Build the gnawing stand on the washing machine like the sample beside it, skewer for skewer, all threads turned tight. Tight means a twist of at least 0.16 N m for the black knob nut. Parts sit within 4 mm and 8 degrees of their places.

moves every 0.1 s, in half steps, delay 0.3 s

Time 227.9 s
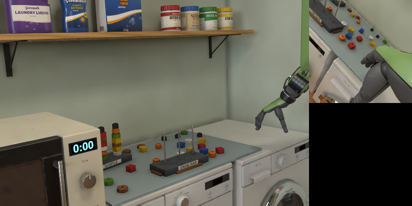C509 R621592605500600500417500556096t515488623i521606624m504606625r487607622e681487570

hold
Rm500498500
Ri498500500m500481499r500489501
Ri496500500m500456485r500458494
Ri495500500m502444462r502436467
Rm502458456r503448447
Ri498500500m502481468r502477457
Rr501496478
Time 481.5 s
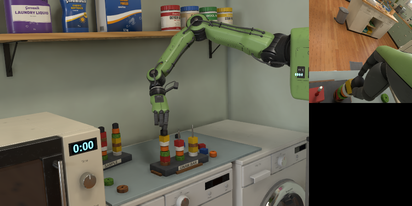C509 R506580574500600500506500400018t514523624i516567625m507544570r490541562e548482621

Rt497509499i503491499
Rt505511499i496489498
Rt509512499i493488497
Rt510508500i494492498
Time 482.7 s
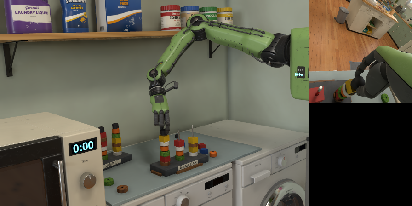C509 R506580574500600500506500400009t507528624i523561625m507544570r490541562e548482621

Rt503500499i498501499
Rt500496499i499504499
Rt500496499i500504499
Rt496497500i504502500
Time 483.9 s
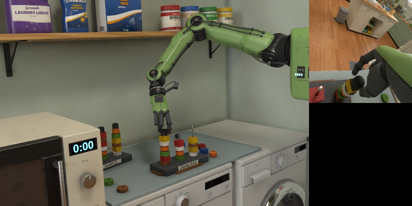C509 R506580574500600500506500400008t499529624i532561625m507544570r490541562e548482621

Rt511507499i495493497
Ri494493497
Rt512507498i493493497
Rt512508497i493492496
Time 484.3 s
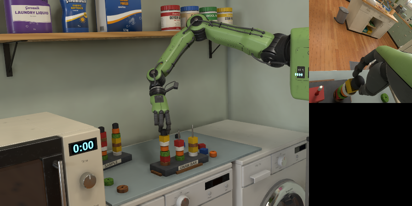C509 R506580574500600500506500400004t501532624i529558625m507544570r490541562e548482621

Rt512509497i493492496
Rt512510497i494491496
hold
Rt505500500i497500500
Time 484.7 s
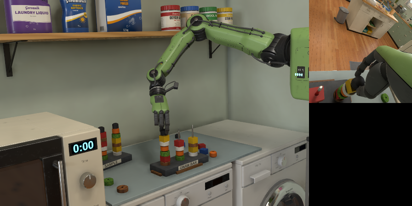C509 R506580574500600500506500400010t507528624i522562625m507544570r490541562e548482621

Rt503498500i499502500
Rt502496500i499504500
Rt499497500i501503500
Rt493499500i507501500
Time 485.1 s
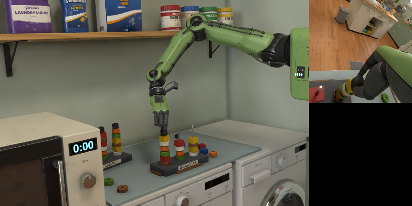C509 R506581574500600500506500400014t513526624i516565625m507544570r490541562e548482621

Rt487503500i513497500
Rt485507500i514493500
Rt490508499i509492499
Rt499510500i502491499
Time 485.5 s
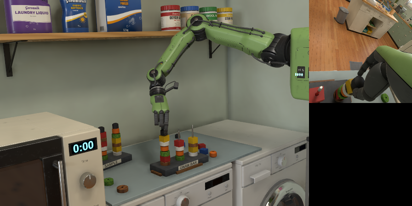C509 R506580574500600500506500400018t512523624i518568625m507544570r490541562e548482621

Rt506511499i495489498
Rt509512499i493489497
Rt510507499i494492497
Rt510507499i495493497
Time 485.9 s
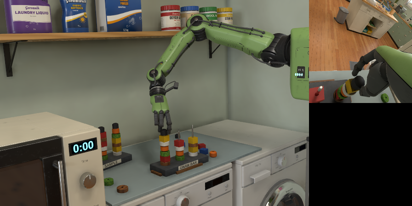C509 R506580574500600500506500400004t499532624i531558625m507544570r490541562e548482621

Rt511507499i495493497
Rt511507498i494493496
Rt512508498i493493497
Rt512509497i493492496
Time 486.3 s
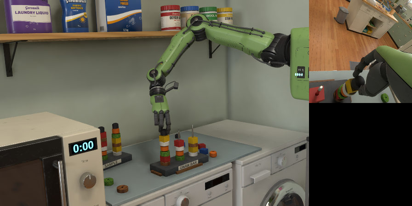C509 R506580574500600500506500400005t502531624i528558625m507544570r490541562e548482621

Rt512510497i494491496
Rt511511497i496490497
Ri498489497
Rt503499500i498501500
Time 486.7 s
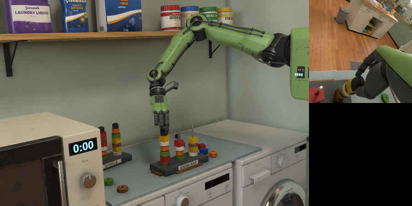C509 R506580574500600500506500400011t508527624i520563625m507544570r490541562e548482621

Rt502496500i499504500
Rt501496500
Rt495498500i504502500
Rt489502500i511498500
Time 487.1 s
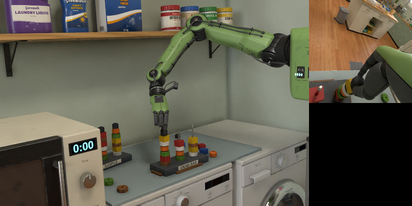C509 R506580574500600500506500400014t514526624i516565626m507544570r490541562e548482621

Rt484506500i514494500
Rt487508499i512493499
Rt495509499i504492499
Rt504510499i497490498
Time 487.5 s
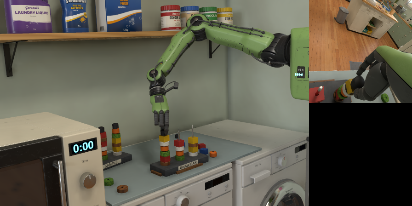C509 R506580574500600500506500400018t510523624i520567626m507544570r490541562e548482621

Rt509511499i493488497
Rt511508500i495492498
Ri495492498
Rt511507499i495493497
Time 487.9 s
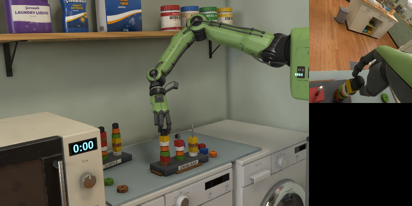C509 R506580574500600500506500400004t500532624i529557625m507544570r490541562e548482621

Rt511507498i494493496
Rt512508498i494493496
Rt512509497i493492496
Rt512510498i493491497
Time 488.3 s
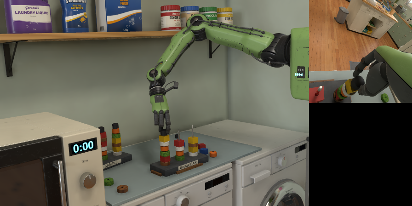C509 R506580574500600500506500400006t502531624i527559626m507544570r490541562e548482621

Rt512511497i494490497
hold
Rt504500499i497500499
Rt502497499i499503499
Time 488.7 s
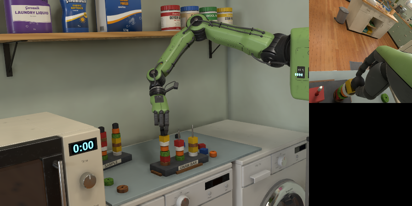C509 R506580574500600500506500400011t508527624i520563625m507544570r490541562e548482621

Rt501496499i499504499
Rt498497500i503503500
Rt492500500i509500500
Rt486504500i514496500
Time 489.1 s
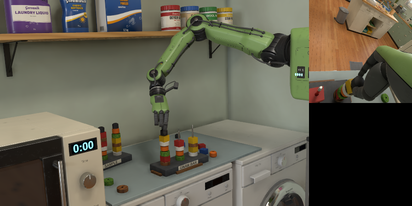C509 R506580574500600500506500400015t514525624i515565625m507544570r490541562e548482621

Rt485508500i513492500
Rt491509500i507492500
Rt501510500i500491499
Rt508511499i495489497
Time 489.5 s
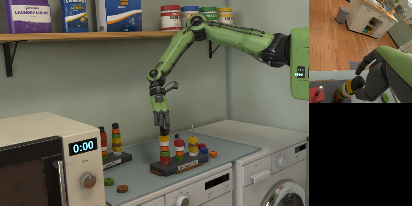C509 R506580574500600500506500400015t504525624i527566625m507544570r490541562e548482621

Rt509511499i493489497
Rt510507500i494492498
Rt510506499
Rt511507499i494493497
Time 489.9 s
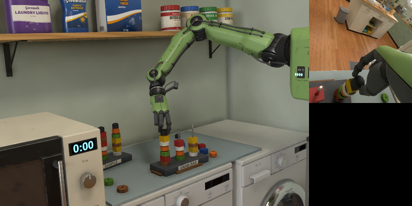C509 R506580574500600500506500400003t500533624i530557625m507544570r490541562e548482621

Rt512508498i494493496
Rt512508498i493493496
Rt512510497i494492496
Rt511511497i494491497
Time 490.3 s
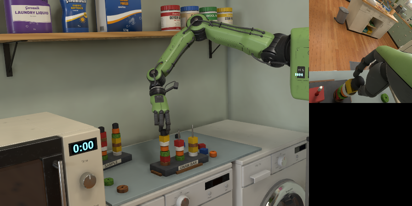C509 R506580574500600500506500400006t502530624i527559626m507544570r490541562e548482621

Rt510511497
Rt508512497i498489497
Rt503499499i498501499
Rt501495499i499504499
